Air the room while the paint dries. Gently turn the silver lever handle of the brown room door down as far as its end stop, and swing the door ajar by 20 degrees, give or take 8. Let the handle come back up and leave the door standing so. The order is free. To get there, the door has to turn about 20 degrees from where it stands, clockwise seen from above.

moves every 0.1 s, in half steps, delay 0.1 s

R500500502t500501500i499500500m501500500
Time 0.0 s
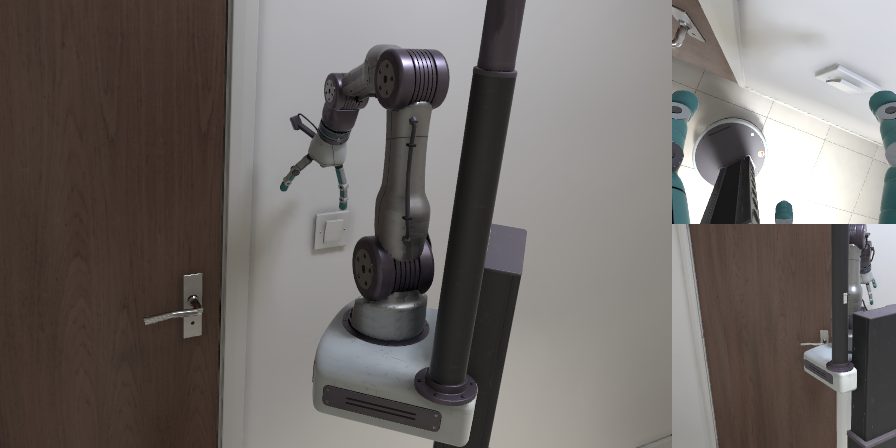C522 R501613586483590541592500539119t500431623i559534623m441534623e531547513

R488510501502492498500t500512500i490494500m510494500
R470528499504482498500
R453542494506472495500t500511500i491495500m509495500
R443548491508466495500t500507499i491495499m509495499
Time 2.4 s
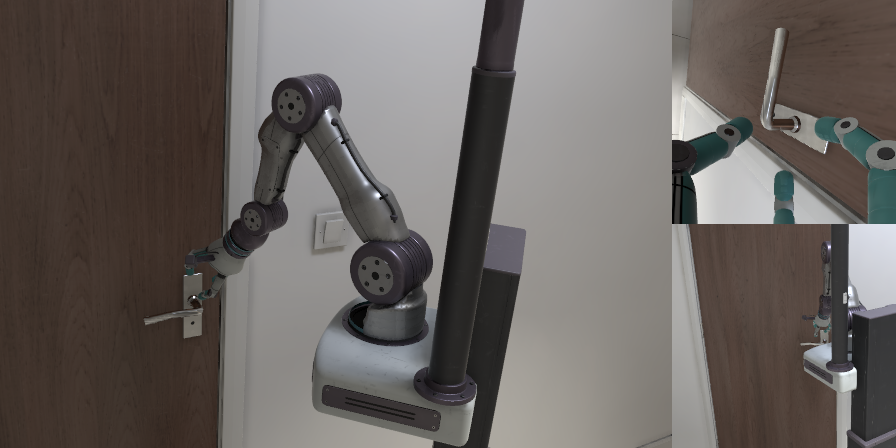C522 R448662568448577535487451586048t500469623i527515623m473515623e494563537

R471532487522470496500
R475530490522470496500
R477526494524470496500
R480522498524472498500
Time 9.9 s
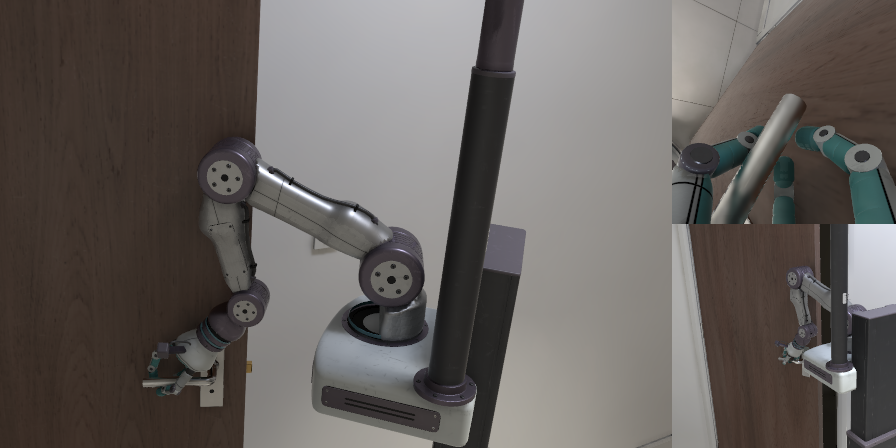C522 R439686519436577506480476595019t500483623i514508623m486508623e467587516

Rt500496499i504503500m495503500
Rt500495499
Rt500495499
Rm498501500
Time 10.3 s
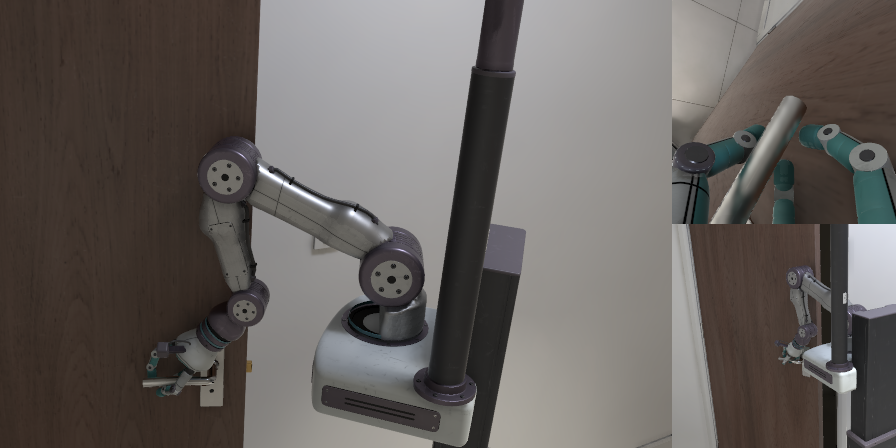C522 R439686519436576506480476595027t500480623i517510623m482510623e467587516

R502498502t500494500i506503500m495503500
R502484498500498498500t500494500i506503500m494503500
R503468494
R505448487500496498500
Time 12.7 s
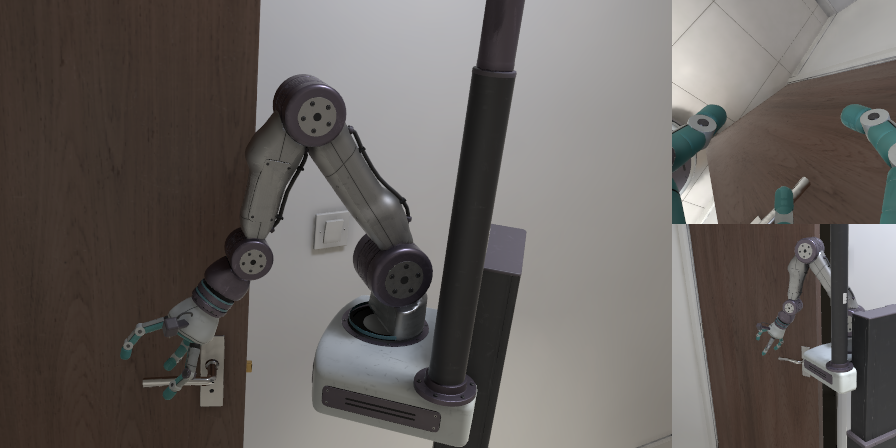C522 R444657483443580483444478580086t500450623i543525623m457525623e495558499

hold
hold
hold
hold
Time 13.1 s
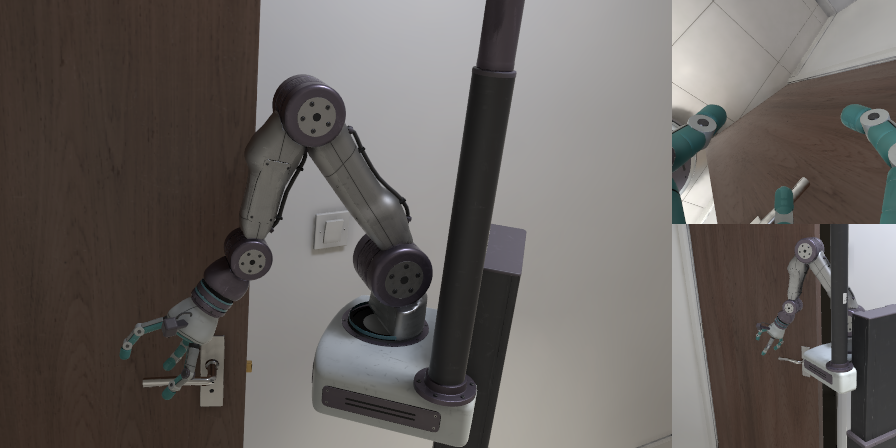C522 R444657483443580483444478580086t500450623i543525623m457525623e495558499

hold
hold
hold
hold
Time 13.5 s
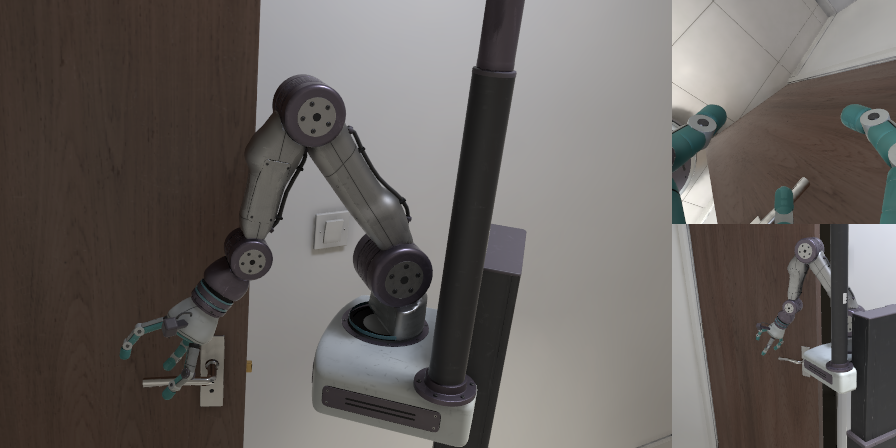C522 R444657483443580483444478580086t500450623i543525623m457525623e495558499

done
